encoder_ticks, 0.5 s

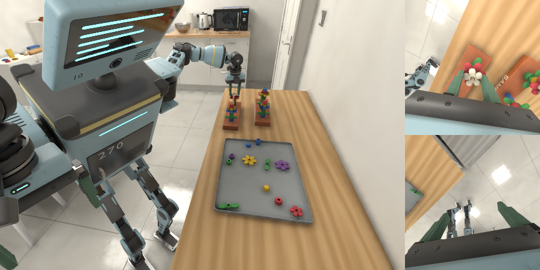R joints 11 139 39 108 137 -86 41, 420 -269 1145, 0 0 -100, 0 -100 0, 110. L joints 104 127 -90 83 -79 79 -90, 90 771 895, 1 0 -100, 70 72 0, 40. Torso joints 380. Base. Camera 712 -247 1429, -54 61 -58, 77 64 -5
2169,3630,2495,3273,3606,1072,2515,110,3228,3496,1019,2990,1153,2942,1026,40,380,0,0,2048

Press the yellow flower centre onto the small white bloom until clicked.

2169,3629,2495,3273,3606,1072,2515,110,3223,3497,1023,2991,1156,2943,1026,50,380,0,0,2048
